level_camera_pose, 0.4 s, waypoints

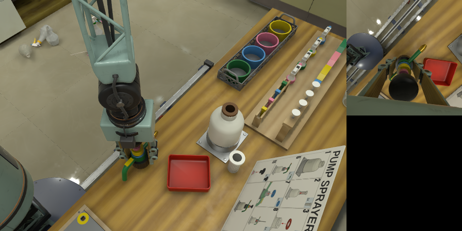R -117 772 369, 0 100 0, 100 0 -4, 57. Base. Camera 1597, -2 83 56, 100 2 0
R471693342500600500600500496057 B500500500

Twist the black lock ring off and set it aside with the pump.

R471693342500600500600500496045
